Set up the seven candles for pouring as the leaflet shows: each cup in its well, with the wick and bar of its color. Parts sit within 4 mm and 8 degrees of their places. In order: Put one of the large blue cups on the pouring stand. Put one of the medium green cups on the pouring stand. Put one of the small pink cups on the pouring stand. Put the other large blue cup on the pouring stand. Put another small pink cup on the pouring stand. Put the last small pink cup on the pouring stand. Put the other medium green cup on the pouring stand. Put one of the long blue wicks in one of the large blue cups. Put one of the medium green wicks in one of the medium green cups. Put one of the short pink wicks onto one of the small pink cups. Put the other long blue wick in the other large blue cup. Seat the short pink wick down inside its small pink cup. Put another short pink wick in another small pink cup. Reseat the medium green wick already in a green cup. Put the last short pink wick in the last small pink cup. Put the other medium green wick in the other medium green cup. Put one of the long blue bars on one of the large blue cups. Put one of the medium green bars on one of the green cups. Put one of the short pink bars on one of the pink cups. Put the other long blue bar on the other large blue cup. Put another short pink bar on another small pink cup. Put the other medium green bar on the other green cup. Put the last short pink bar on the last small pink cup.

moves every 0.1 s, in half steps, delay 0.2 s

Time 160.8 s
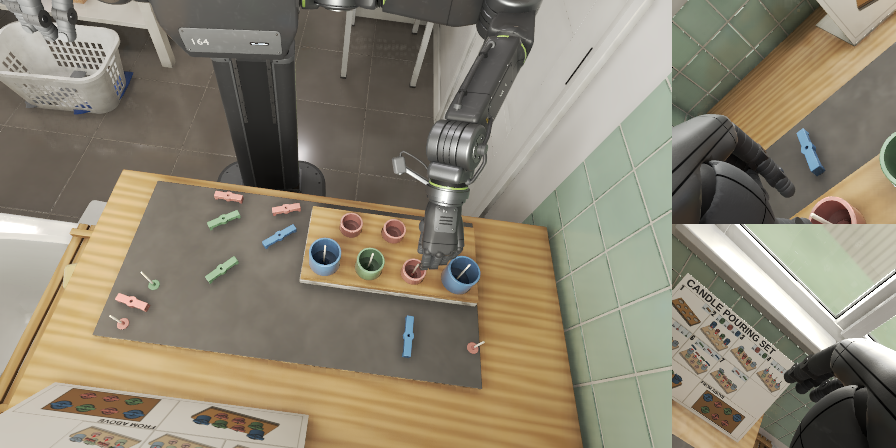C561 R449555331495599490479489403081t513490603i518589604m503590605r489590602l476588586e400534407 L544654318500600494506506600009t512476605i513445605m506463562r492466555l482467550e577598411

hold
hold
hold
hold
L498512501498498501500
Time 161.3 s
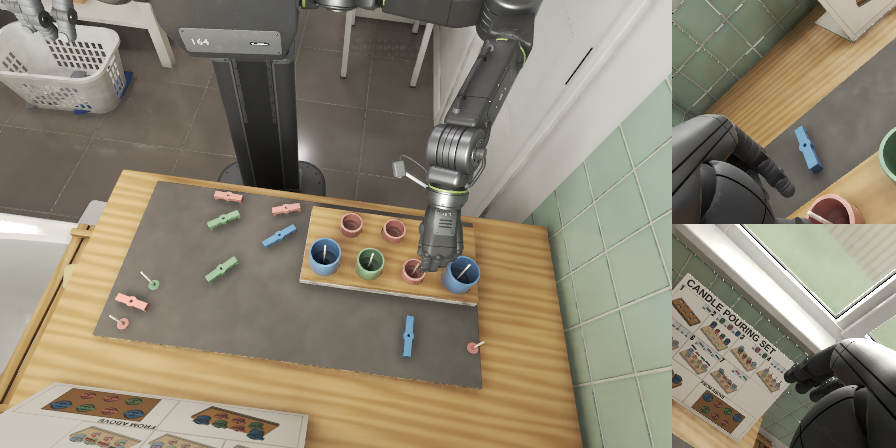C561 R449555331495599490479489403081t513490603i518589604m503590605r489590602l476588586e400534407 L544656318500600494506506600009t512476605i513445605m506463562r492466555l482467550e577599411

L498524501e498502494
L498532501e498504492
L499530503e495500489
L499522503e498504494
Le499502496
hold
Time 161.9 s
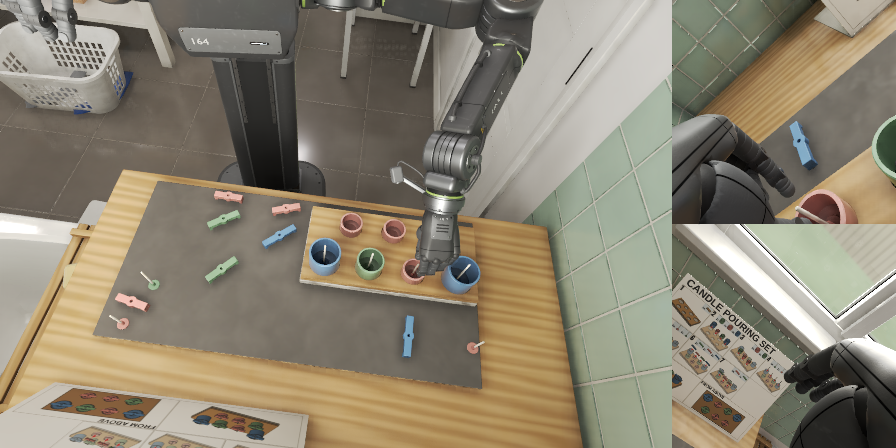C561 R449555331495599490479489403081t513490603i518589604m503590605r489590602l476588586e400534407 L544660317499600493505507600009t512476605i513445605m506463562r492466555l482467550e576599410

hold
hold
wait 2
Lt500496500i500503500
Lt501494500i501505500
Lt501494500i501506500
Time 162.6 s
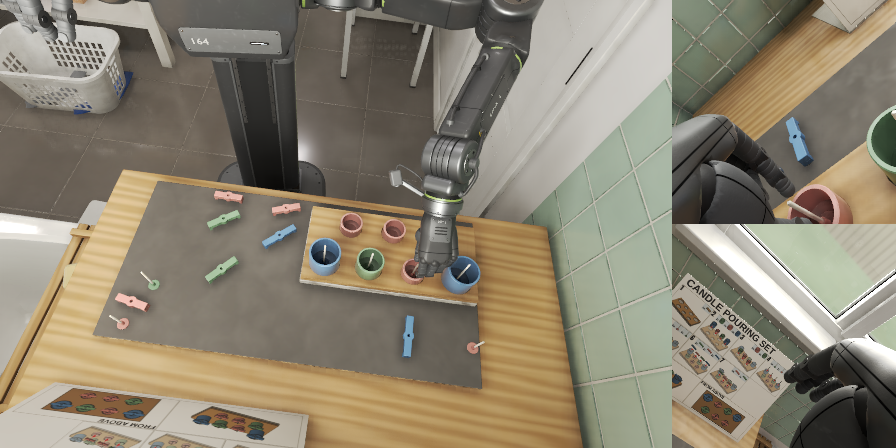C561 R449555331495599490479489403081t513490603i518589604m503590605r489590602l476588586e400534407 L544662317499600493505507600009t512476605i513445605m506463562r492466555l482467550e576599410

Lt500494500i501506500
Lt500494500i501506500
Lt500494500i501506500
Lt500497499
Li500502499m500500499r500500499
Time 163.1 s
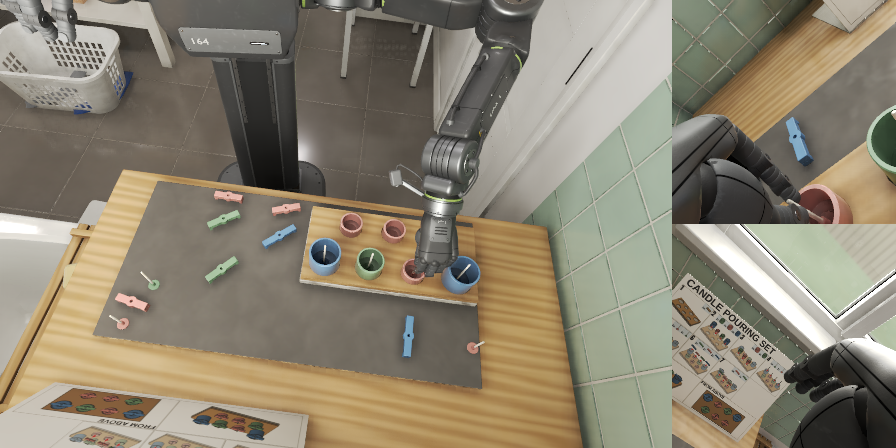C561 R449555331495599490479489403081t513490603i518589604m503590605r489590602l476588586e400534407 L544662317499600493505507600000t513467605i514453606m506463562r492466555l482467550e576599410

Li500502499
Li500501499l500500499
Li500500499m500500499r500500499
hold
hold
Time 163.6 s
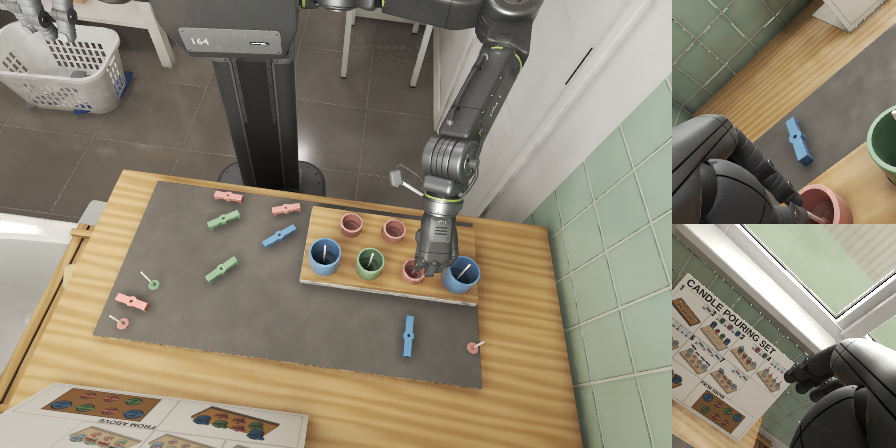C561 R449555331495599490479489403081t513490603i518589604m503590605r489590602l476588586e400534407 L544662317499600493505507600000t512469605i514456606m506463561r492466554l482467549e576599410

L497482503
L497464503
L499450503
L499448503
L498460501
hold
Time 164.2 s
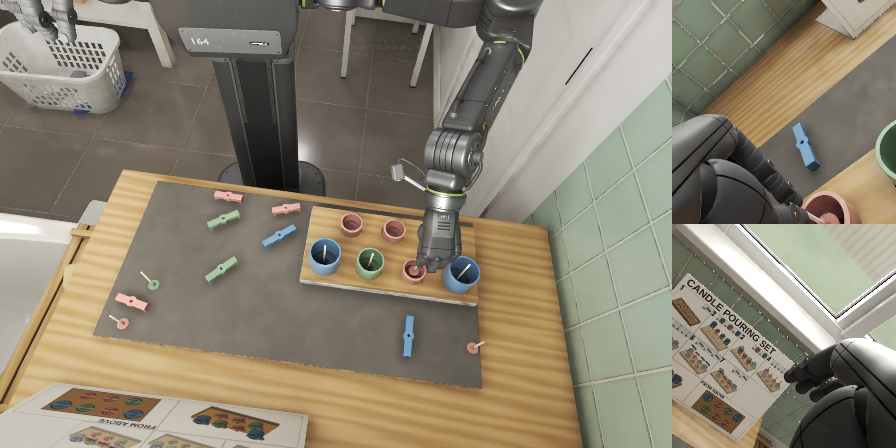C561 R449555331495599490479489403081t513490603i518589604m503590605r489590602l476588586e400534407 L544657317499600493505507600000t512469605i514456606m506463561r492466554l482467549e576599410

L496490501
hold
hold
hold
L497514503
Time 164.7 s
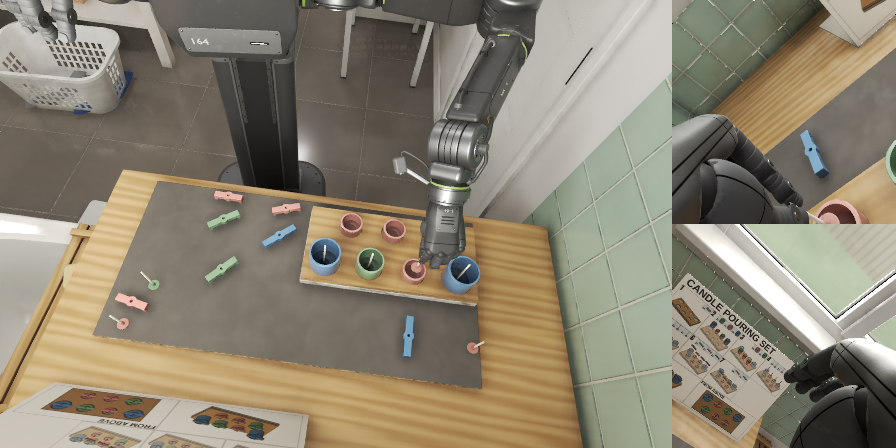C561 R449555331495599490479489403081t513490603i518589604m503590605r489590602l476588586e400534407 L544653317499600493505507600000t512469605i514456606m506463561r492466554l482467549e577598411

L494528502
L494540502
L496540501
L499532503
L499524503
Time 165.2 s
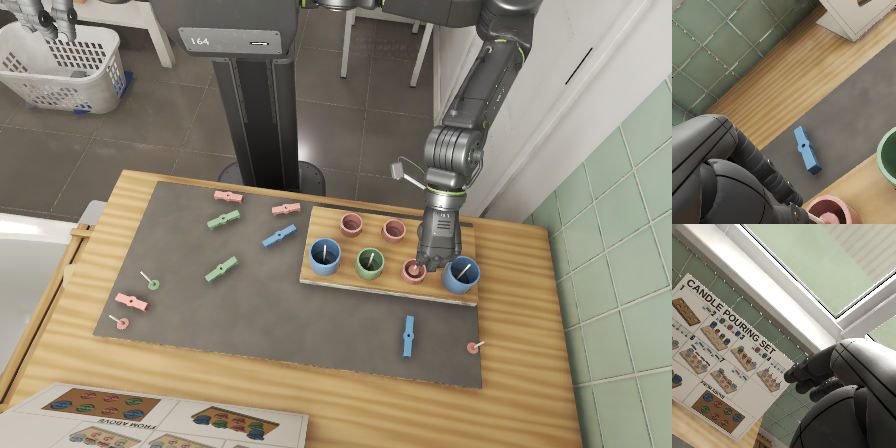C561 R449555331495599490479489403081t513490603i518589604m503590605r489590602l476588586e400534407 L543658317499600493505507600000t512469605i514456606m506463561r492466554l482467549e576599410

hold
hold
hold
hold
L499500503t501497499
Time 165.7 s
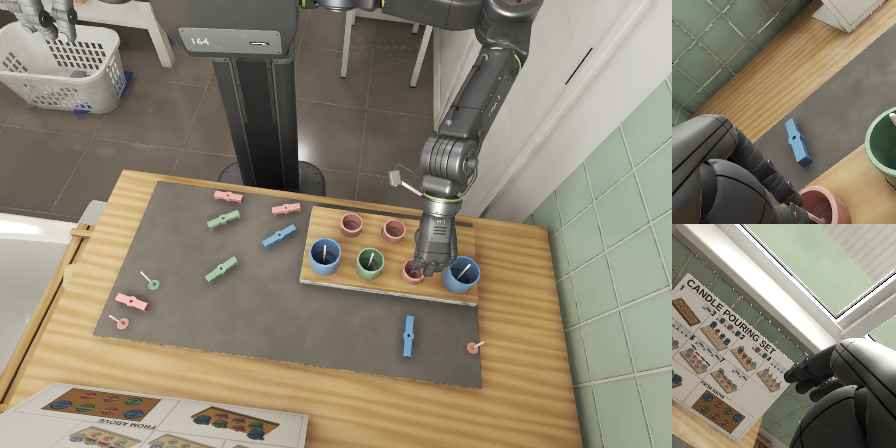C561 R449555331495599490479489403081t513490603i518589604m503590605r489590602l476588586e400534407 L543662317499600493505507600000t512469605i514456606m506463561r492466554l482467549e576600410

Lt500499500
Lt500501500
L499498503t500501500i500498501
L498496501t500502500
Lt500502500i499496501
L496494501t500505500i499493500
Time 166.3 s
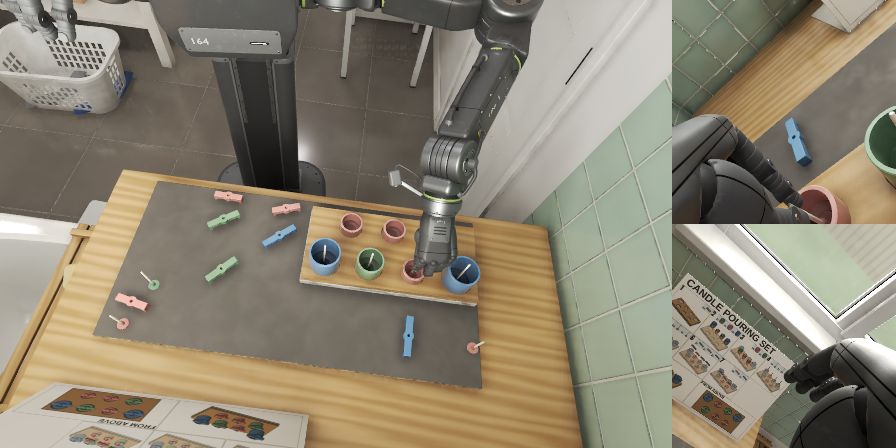C561 R449555331495599490479489403081t513490603i518589604m503590605r489590602l476588586e400534407 L543662317499600493505507600000t512470605i514456606m506463561r492466554l482467549e576600410

L497490503t501507499i499490499m500500501r500500501l500500501
L499472503t500504499i499492499
L503450497i499495498e498482501
L519430475500496500500r500500501
L537422451500494500500m500500501
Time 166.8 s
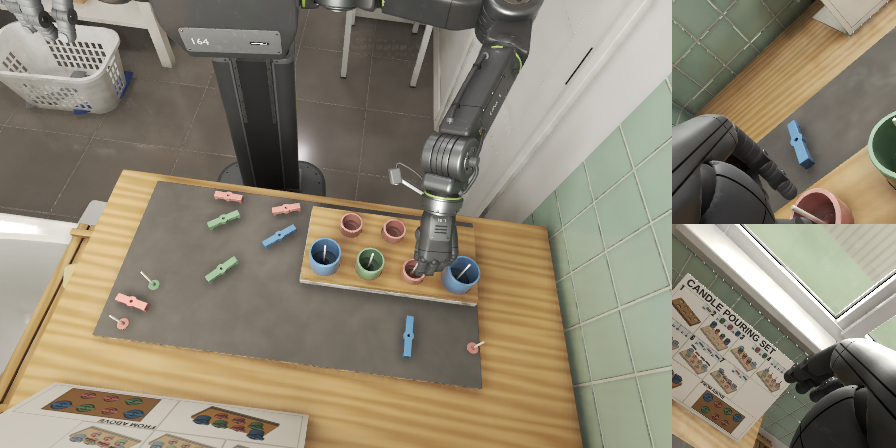C561 R449555331495599490479489403081t513490603i518589604m503590605r489590602l476588586e400534407 L543660317499600493505507600009t512476604i513446606m506463562r492466555l482467549e576600410

L558438425500490500500
L572464408499486498500t501500500
L581492397499482498500
L582512395499480498500
L581528397499482498500
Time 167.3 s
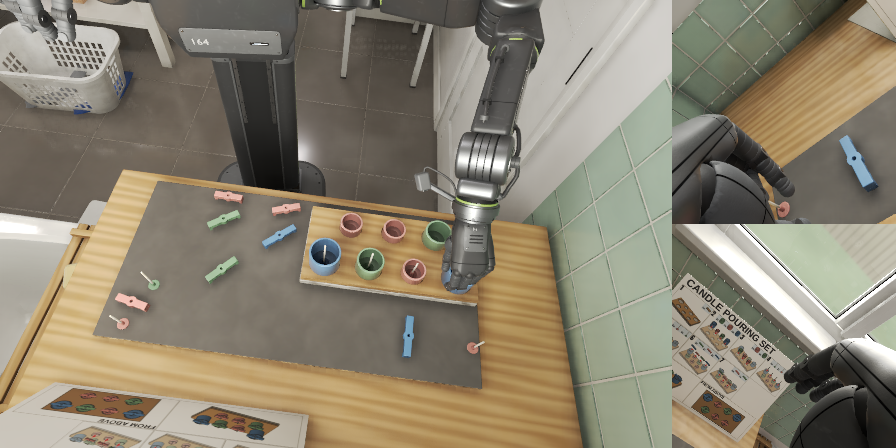C561 R449555331495599490479489403081t513490603i518589604m503590605r489590602l476588586e400534407 L553649305499600494499506600009t512476604i513445605m506463563r492466556l482467550e574595405

L575540405499484498500
L558554430
L537560457497492497500
L517548480e473530468
Le486516483
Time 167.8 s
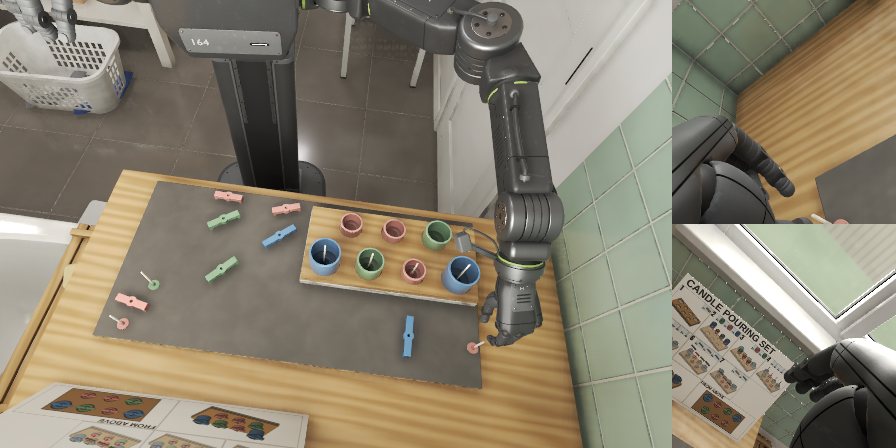C561 R449555331495599490479489403081t513490603i518589604m503590605r489590602l476588586e400534407 L568656287500600495489505599009t513476604i513445605m506463563r492466556l482467550e562600387

hold
hold
L497500503
hold
L497506503
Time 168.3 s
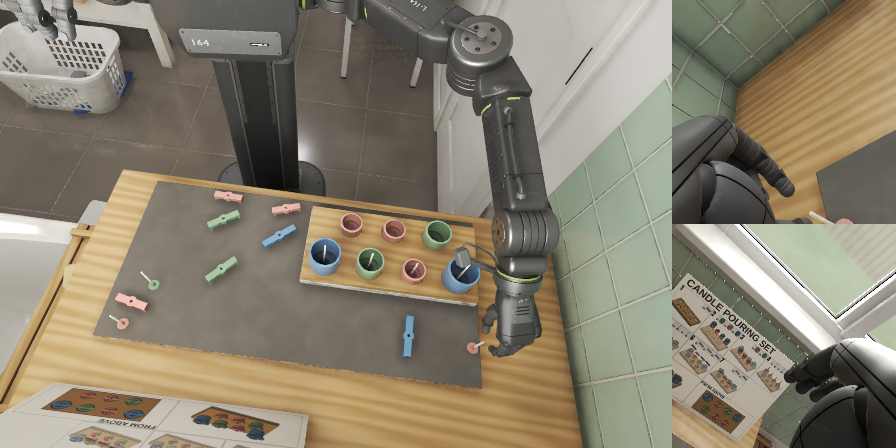C561 R449555331495599490479489403081t513490603i518589604m503590605r489590602l476588586e400534407 L569660285501600494488507599009t513476604i513445605m506463563r492466556l482467550e560603384

L497520503500502500500
L497530503
L497534503
L497528503
hold
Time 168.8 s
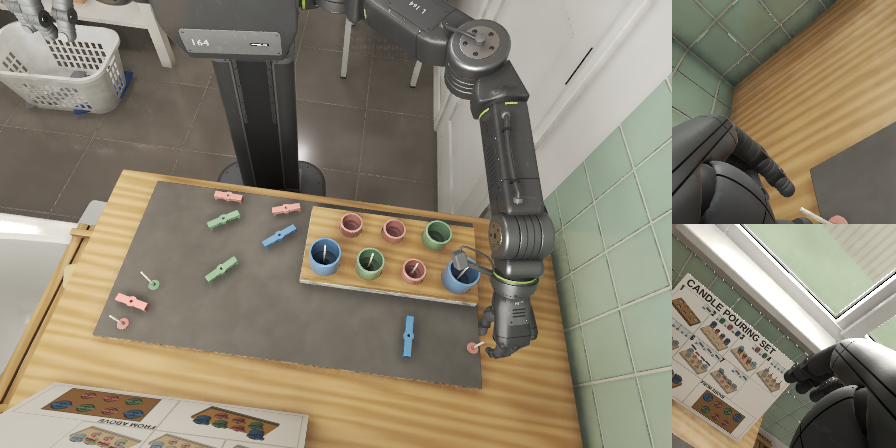C561 R449555331495599490479489403081t513490603i518589604m503590605r489590602l476588586e400534407 L569664285501600494488506599009t513476604i513445605m506463563r492466556l482467550e559605384

hold
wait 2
Lt500498500i500502500
Lt500496500i501504500
hold
Lt500496500i501504500
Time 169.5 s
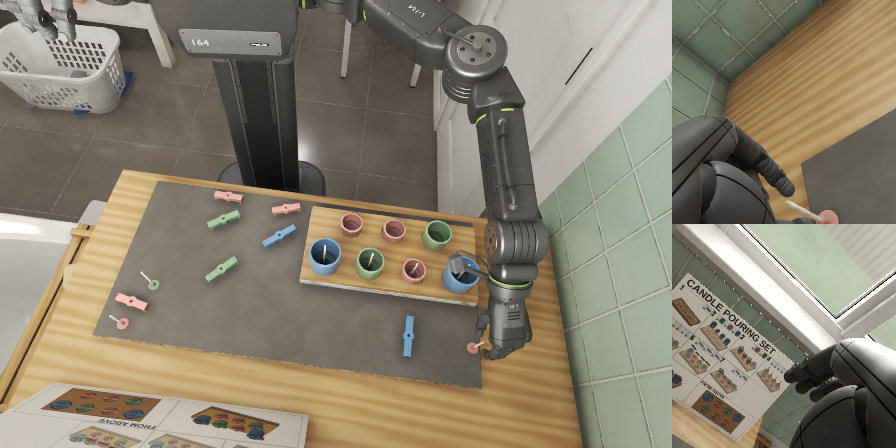C561 R449555331495599490479489403081t513490603i518589604m503590605r489590602l476588586e400534407 L569667285501600494489506599009t513476604i513445605m506463563r492466556l482467550e559607383

Lt500496500i500504500
Li500504500
Lt500496500i500504500
Lt499496500i500504500
Li501504500
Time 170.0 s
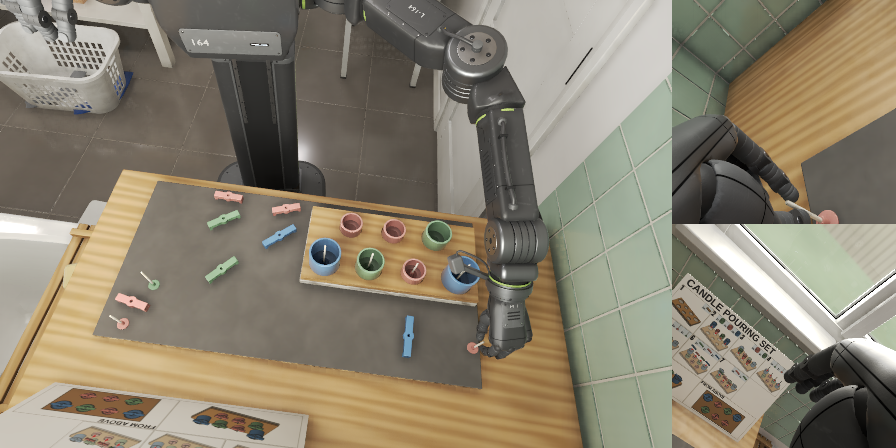C561 R449555331495599490479489403081t513490603i518589604m503590605r489590602l476588586e400534407 L569667285501600494489506599000t513470604i513452605m506463563r492466556l482467550e559607383

Li501505499
Lt500499499i500502499m499500499r500500499
Lt501499499i500501499
Lm500500498l501500499
Lr500500499
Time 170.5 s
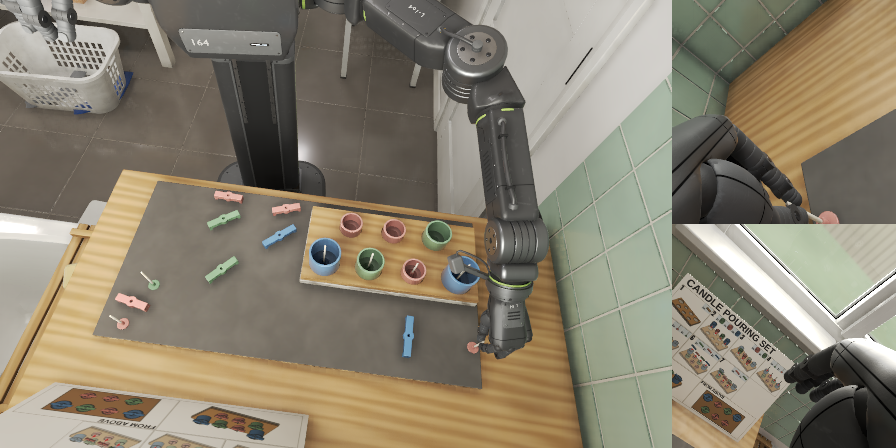C561 R449555331495599490479489403081t513490603i518589604m503590605r489590602l476588586e400534407 L569667285501600494489506599000t512468605i514455605m505463562r492466555l482467550e559607383

hold
hold
L494472506
L488444514e512462513
L467420535500502500500
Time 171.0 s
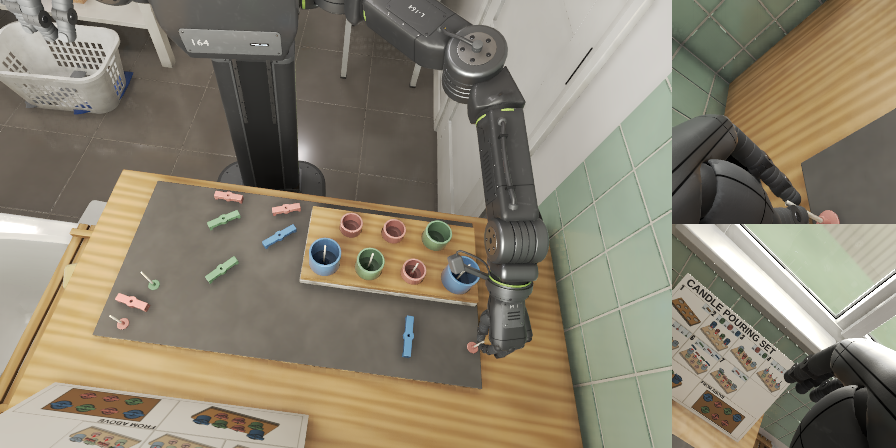C561 R449555331495599490479489403081t513490603i518589604m503590605r489590602l476588586e400534407 L569667285501600494489506599000t513468604i514455605m505463561r492466554l482467549e559607383

L445414559
L422424581500506500500
L410438595501508502500
L402452602501510502500
L399462605503510501500
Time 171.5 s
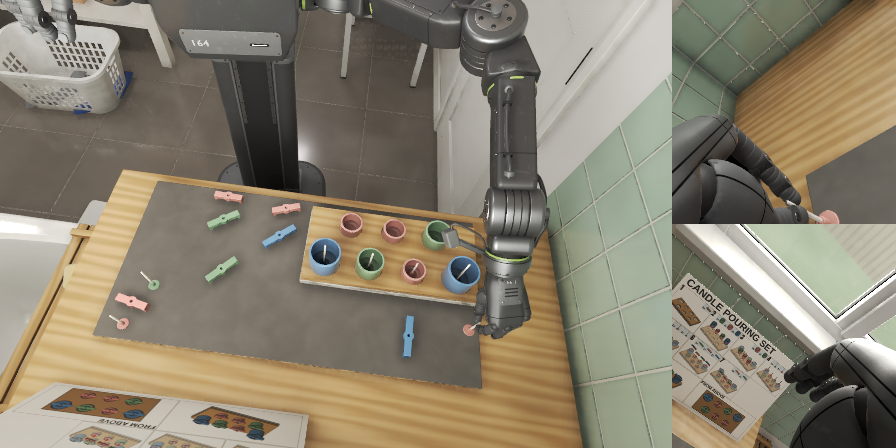C561 R449555331495599490479489403081t513490603i518589604m503590605r489590602l476588586e400534407 L563654291501600493490507599000t513468604i514455605m505463561r492466554l482467549e565597391

L395470606503510501500
L395472608503512501500
L395472608503512501500e522496550
L395474608503512501500
L395480608503510501500
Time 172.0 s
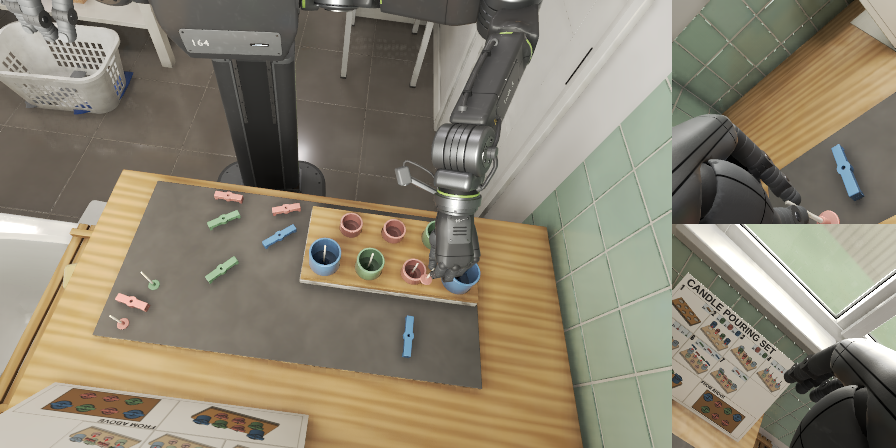C561 R449555331495599490479489403081t513490603i518589604m503590605r489590602l476588586e400534407 L544647311501600493496507600000t513468604i514455605m505463561r492466554l482467549e574593406

L395490608503510501500
L399510605500510500500
L408530596
L430552572502506499500
L455562545503504501500
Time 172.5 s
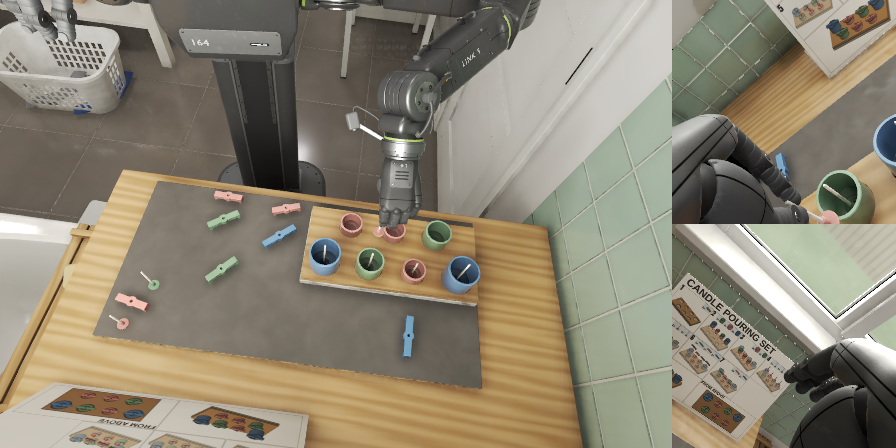C561 R449555331495599490479489403081t513490603i518589604m503590605r489590602l476588586e400534407 L524644332500600493503507600000t513468604i514455605m505463561r492466554l482467549e577594413

L477550522
L491530511
hold
hold
hold
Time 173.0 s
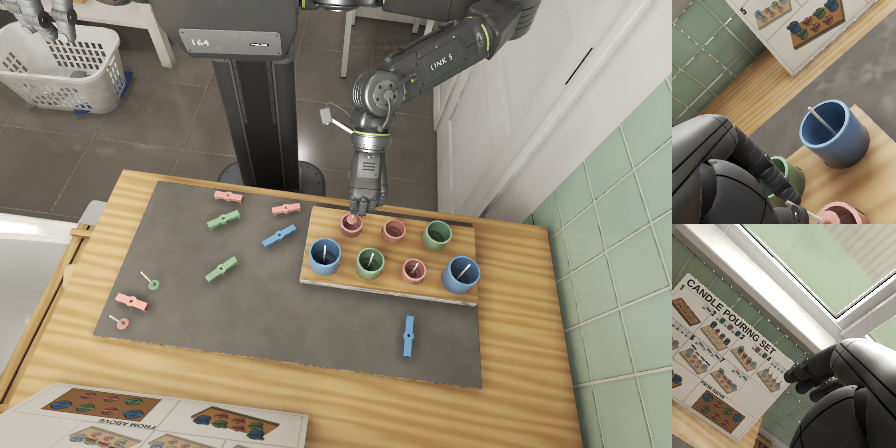C561 R449555331495599490479489403081t513490603i518589604m503590605r489590602l476588586e400534407 L515653341500600493505507600000t513468604i514455605m505463561r492466554l482467549e577597411

hold
L498514501
L498528501
L498540501
L498540501
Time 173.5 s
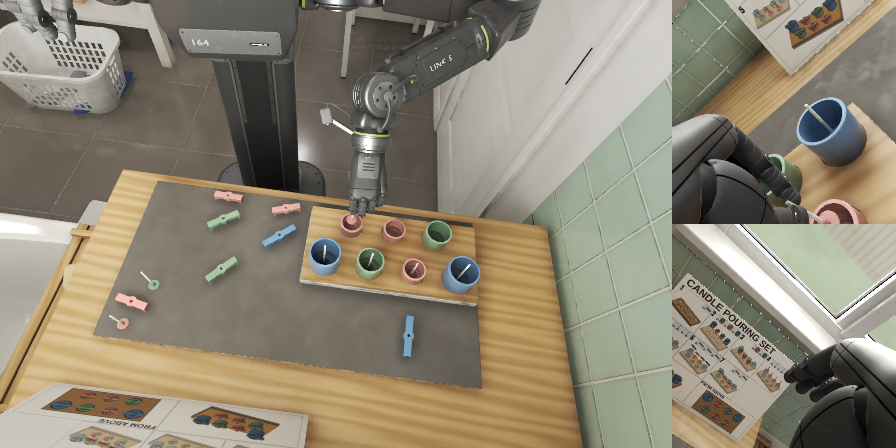C561 R449555331495599490479489403081t513490603i518589604m503590605r489590602l476588586e400534407 L515654341500600494506506600000t513468604i514455605m505463561r492466554l482467549e577597412

L499532503
L499524503e498516494
Le502512499
L499506503
hold
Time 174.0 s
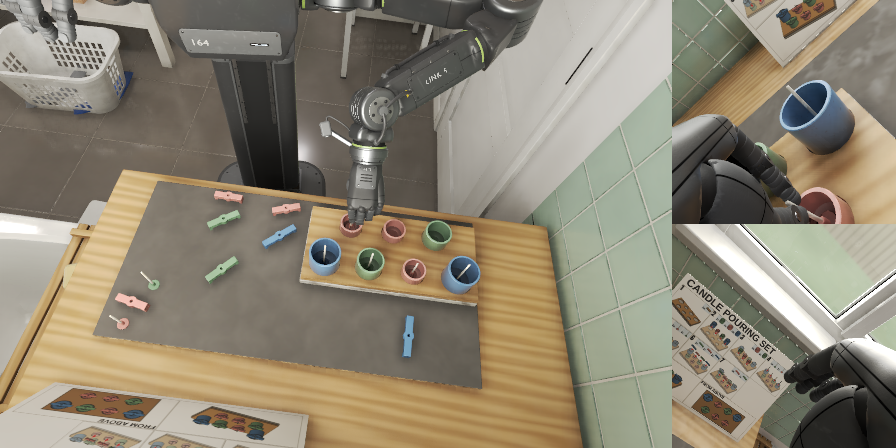C561 R449555331495599490479489403081t513490603i518589604m503590605r489590602l476588586e400534407 L515661341500600494506506600000t513468604i514455605m505463561r492466554l482467549e576599410

hold
hold
Li500501500
L499500503t500499500i500501500
Lt500501500i500499500
L499498503t500502500
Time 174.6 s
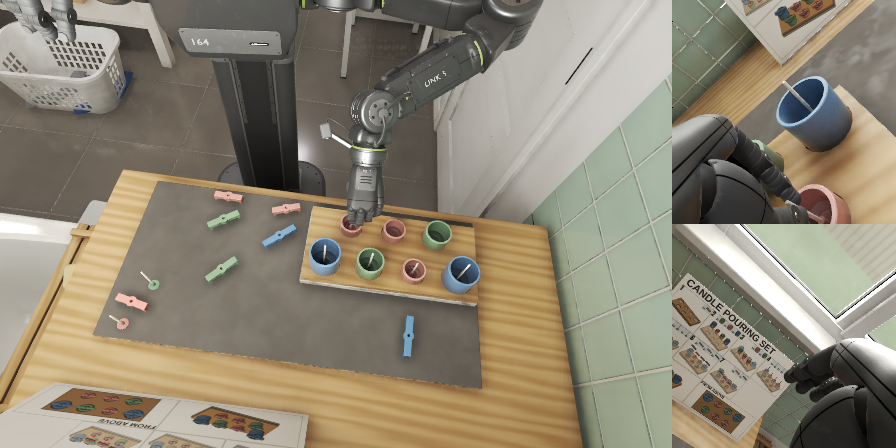C561 R449555331495599490479489403081t513490603i518589604m503590605r489590602l476588586e400534407 L515662341500600494506506600000t513468604i514454605m505463561r492466554l482467549e576600410

L496496501t500503500i500498500
Lt500503500i500497500
L496494501t500506500i499493500m500500501r500500501l500500501
L498490501i499493500
L500470500m500500501
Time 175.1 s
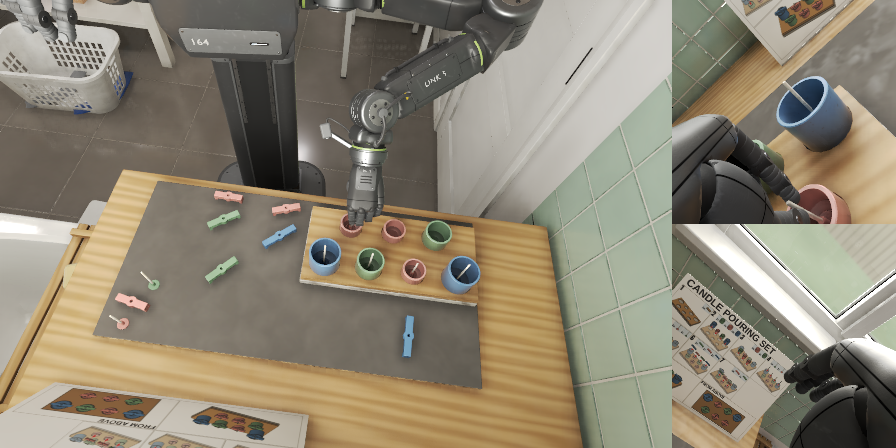C561 R449555331495599490479489403081t513490603i518589604m503590605r489590602l476588586e400534407 L515662341500600494506506600000t513471604i514453605m505463560r492466554l482467549e576600410

L501446496m500500501
L510422472500504500500
L520414443500506500500
L533432410500512500500
L542464393500514500500
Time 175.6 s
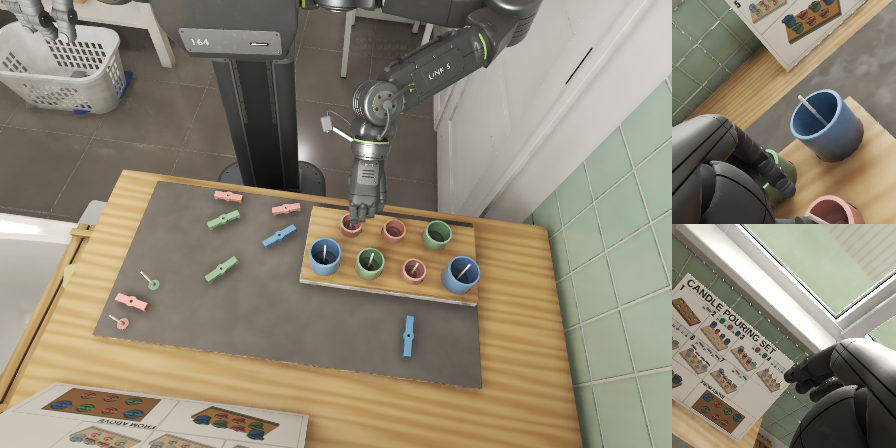C561 R449555331495599490479489403081t513490603i518589604m503590605r489590602l476588586e400534407 L515656340500600493506507600008t513476604i513446605m506463562r492466555l482467550e577599411

L535506405498512501500e482490462
L525534433497508499500
L513536467497504499500
hold
hold
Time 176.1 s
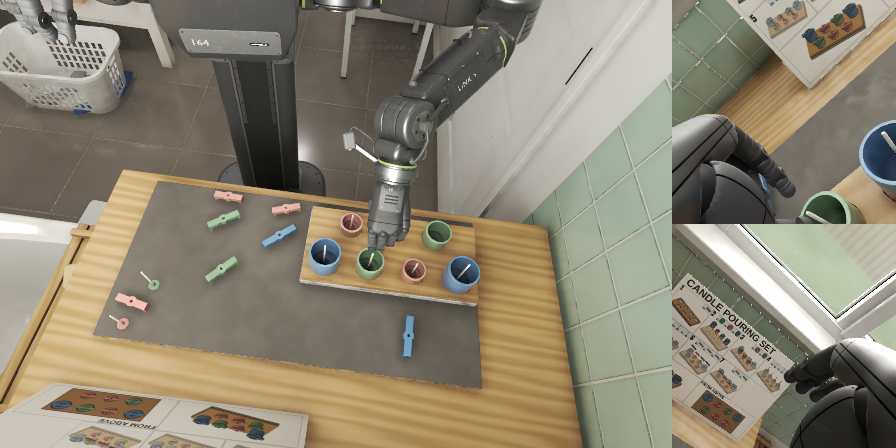C561 R449555331495599490479489403081t513490603i518589604m503590605r489590602l476588586e400534407 L522650322499600494514506599008t513476604i513446605m506463562r492466555l482467550e574595405

hold
hold
hold
hold
L498512501
